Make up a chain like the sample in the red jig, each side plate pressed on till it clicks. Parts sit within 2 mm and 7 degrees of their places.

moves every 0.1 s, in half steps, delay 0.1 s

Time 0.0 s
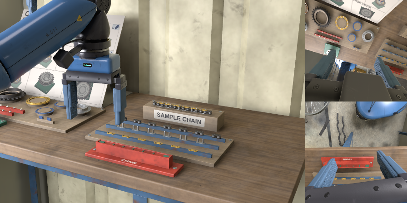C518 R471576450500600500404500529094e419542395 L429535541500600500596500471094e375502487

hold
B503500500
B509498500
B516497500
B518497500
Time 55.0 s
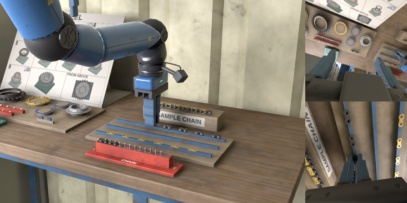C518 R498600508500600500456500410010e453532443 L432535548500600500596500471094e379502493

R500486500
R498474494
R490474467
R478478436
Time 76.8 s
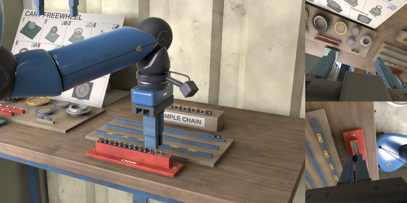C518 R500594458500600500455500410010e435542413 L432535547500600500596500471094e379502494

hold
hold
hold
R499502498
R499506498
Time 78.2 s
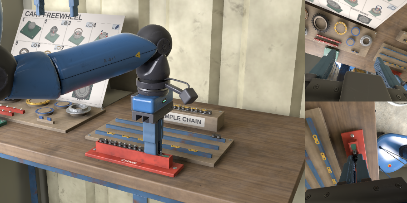C518 R500597458500600500455500410010e434542412 L432535547500600500596500471094e379502493

hold
hold
hold
hold
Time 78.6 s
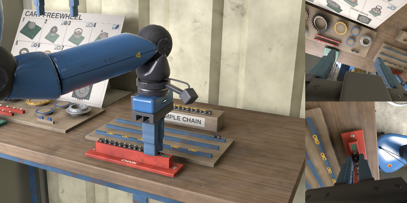C518 R500597458500600500455500410016e434542412 L432535548500600500596500471094e379502493

hold
R500486500
R504474502
R522480518
R543492535
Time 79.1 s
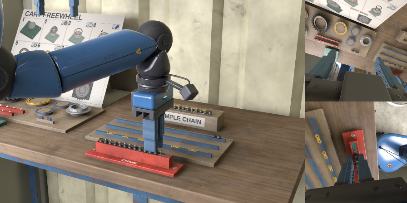C518 R500594458500600500455500410016e435542413 L432535547500600500596500471094e379502493

R560498550
R569500558
R571502561
R570504559
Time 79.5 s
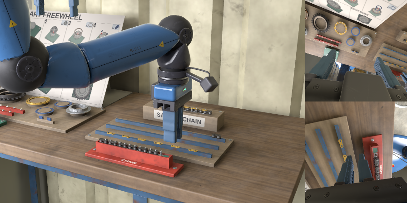C518 R513594468500600500456500410016e448539422 L432535547500600500596500471094e379502493

R570506559
R569508558
R565510553502502499500
R557512547
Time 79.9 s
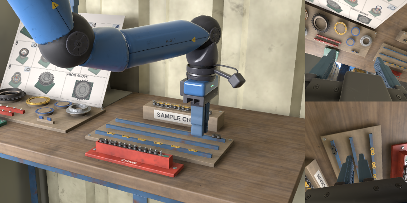C518 R528595481500600500456499410016e464531435 L432535547500600500596500471094e379502493

R539508530
R521504517
hold
hold
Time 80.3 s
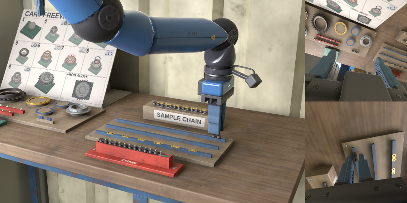C518 R538598489500600500455500411016e475522442 L432535548500600500596500471094e379502493

hold
R500500500
hold
R500502500
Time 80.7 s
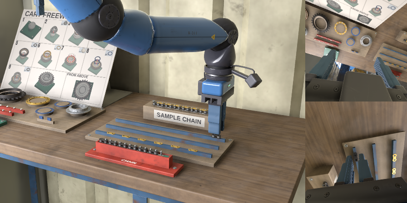C518 R538597489500600500455500411016e475522442 L432535547500600500596500471094e379502493

R500510500
R500516500
R500512500
R500506500
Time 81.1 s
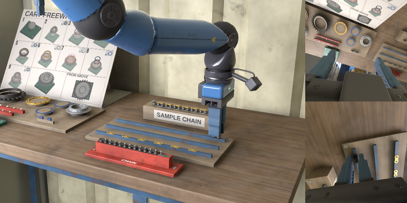C518 R538600489500600500455500411016e475521443 L432535548500600500596500471094e379502493

hold
hold
R499500498500500500491
hold
hold
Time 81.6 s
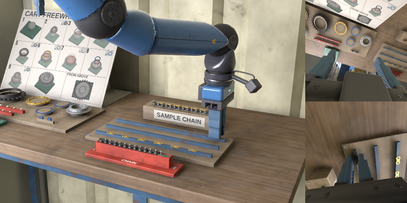C518 R538601489500600500455500411016e475521443 L432535548500600500596500471094e379502493

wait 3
R500498500500500500496
hold
hold
R500500500
hold
R500498500
R500486500
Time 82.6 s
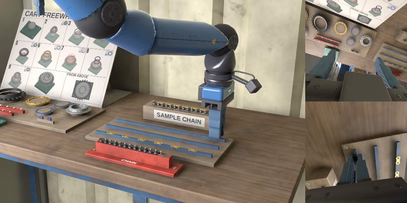C518 R538601489500600500455500411010e476521443 L432535547500600500596500471094e379502493

R496474495
R480474478
R462480459
R448484444
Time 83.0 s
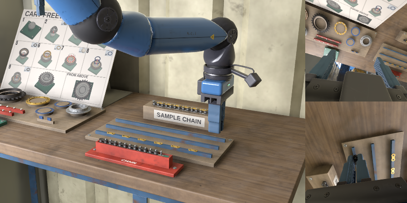C518 R536596487500600500455500411010e472524440 L432535548500600500596500471094e379502493

R442486436
R438490434
R438494434
R438498434
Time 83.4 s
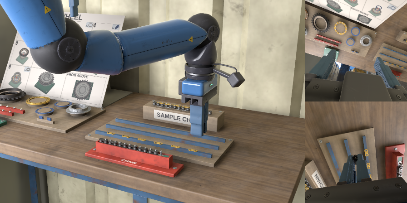C518 R524593474501600501455501411010e458535428 L432535547500600500596500471094e379502493

R439500436
R444502439
R451504447498498501500
R467504465
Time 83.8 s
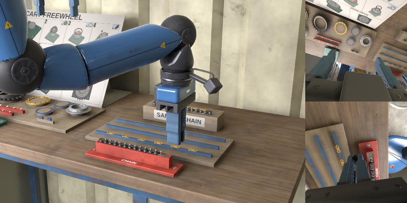C518 R511593460500600500455501411010e443540417 L432535548500600500596500471094e379502493

R482504481500500500500
hold
R499502498
hold
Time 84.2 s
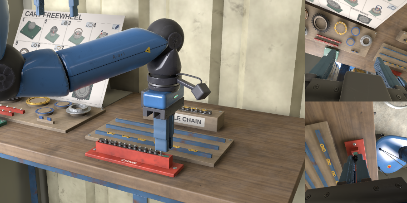C518 R505594455500600500455500411010e437542414 L432535547500600500596500471094e379502493

hold
hold
R500502500
R500506500
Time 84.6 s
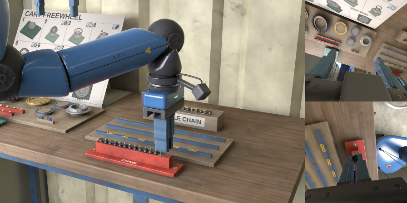C518 R506594455500600500455500411010e437542414 L432535547500600500596500471094e379502493

R500510500
R500510500
R499510498
R499508498
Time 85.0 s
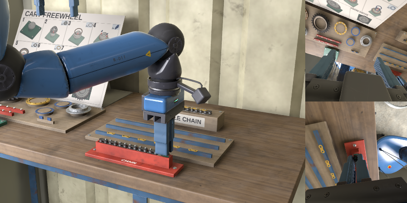C518 R506596455500600500455500411010e437542414 L432535548500600500596500471094e379502493

R500504500
hold
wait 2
R500500500500500500510
R499500498500500500506
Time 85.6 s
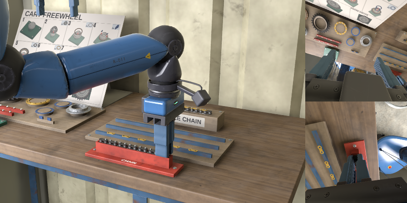C518 R506597455500600500455500411010e437542414 L432535547500600500596500471094e379502493

hold
hold
hold
hold
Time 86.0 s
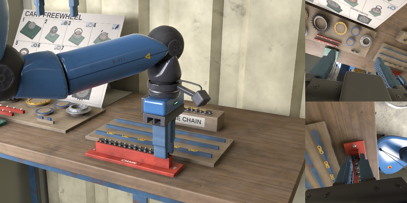C518 R506597455500600500455500411018e437542414 L432535547500600500596500471094e379502493

hold
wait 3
R500486500
R504474505
R527482525
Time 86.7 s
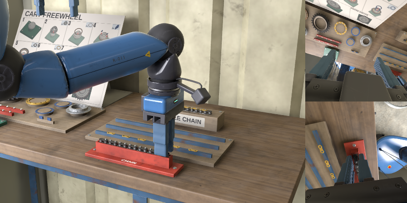C518 R506595455500600500455500411016e437542414 L432535547500600500596500471094e379502493

R552500546
R564516559
R564526559
R548522541
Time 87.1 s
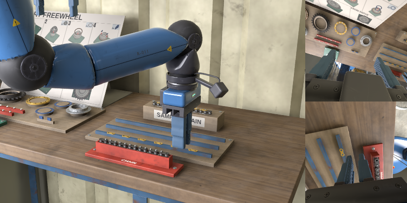C518 R517596465500600500455500410016e448539421 L432535547500600500596500471094e379502493

R525512521
R508504507
R500500500
hold
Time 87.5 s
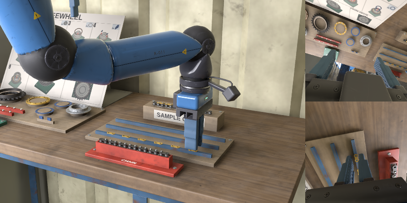C518 R522599470500600500455500411016e455536426 L432535548500600500596500471094e379502493

hold
hold
hold
R500500500
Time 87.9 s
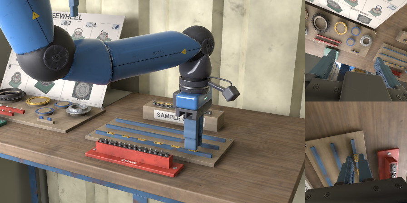C518 R522599470500600500455500411016e455536426 L432535548500600500596500471094e379502493

R500500500
hold
hold
hold
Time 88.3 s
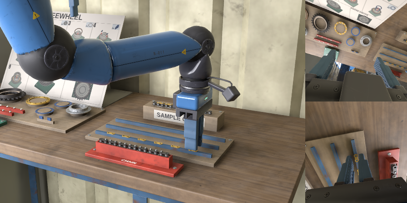C518 R522599470500600500455500411016e455536426 L432535547500600500596500471094e379502493

R501508502
R500516500500498500500
R500512500
R500506500
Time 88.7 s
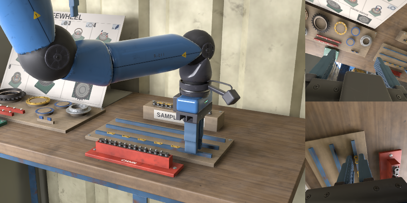C518 R522602470500600500456500410016e456536426 L432535548500600500596500471094e379502493

hold
hold
R500498500500500500492
hold
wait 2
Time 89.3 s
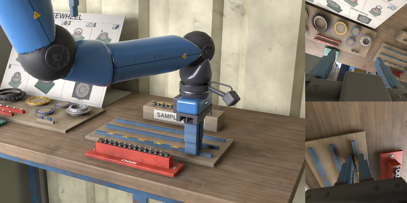C518 R522602470500600500456500410016e456536426 L432535547500600500596500471094e379502493

R499500498
hold
hold
R500500500500500500497
R500500500500500500505
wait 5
R500486500
R495472497
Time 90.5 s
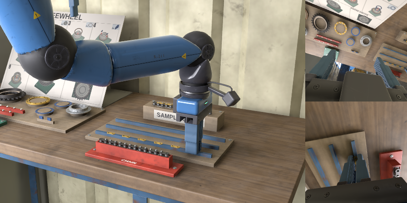C518 R522602470500600500456500410009e456536426 L432535547500600500596500471094e379502493

R468466479
R438470457
R424478446
R424488446
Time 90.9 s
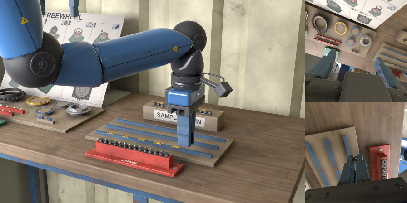C518 R516596465501600500456501410009e448539421 L432535548500600500596500471094e379502493

R445500459
R470506478498502501500
R489504493
hold
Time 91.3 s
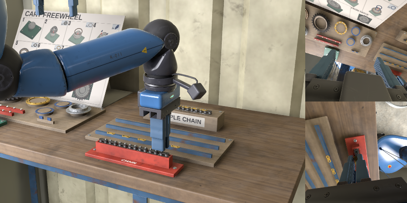C518 R503594457501600500456501410009e436542413 L432535547500600500596500471094e379502493

hold
R499500498
hold
hold
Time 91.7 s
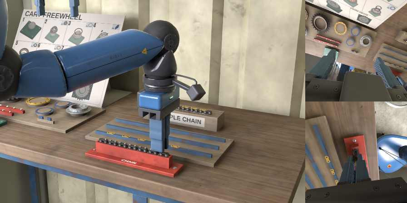C518 R503595457500600500455500411009e436542413 L432535548500600500596500471094e379502493

R499498498
R499498498
hold
hold
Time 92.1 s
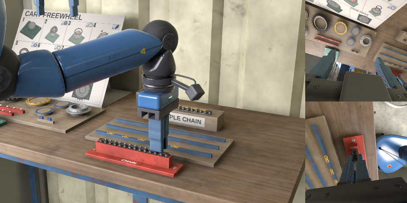C518 R503595456500600500455500411009e436542413 L432535547500600500596500471094e379502493

hold
R499502498
R498506501
R498508501
R500506500
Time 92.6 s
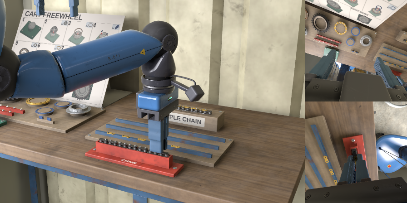C518 R503595456500600500455500411009e436542413 L432535547500600500596500471094e379502493

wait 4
R500500500
hold
hold
hold
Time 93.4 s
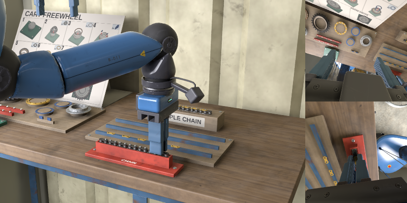C518 R503596456500600500455500411009e436542413 L432535547500600500596500471094e379502493

R500500500500500500510
R500500500500500500507
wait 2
R500500500
hold
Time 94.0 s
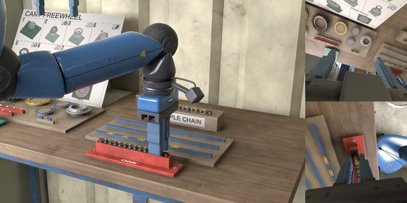C518 R503596457500600500455500411019e436542413 L432535547500600500596500471094e379502493

hold
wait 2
R500486500
R504476505
R515484529
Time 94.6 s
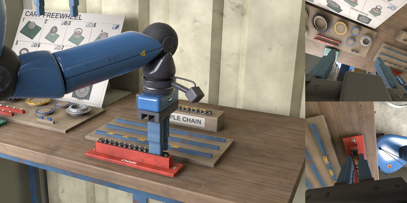C518 R503595457500600500455500411016e436542413 L432535547500600500596500471094e379502493

R529502556
R536520571500498500500
R536528571
R525524551
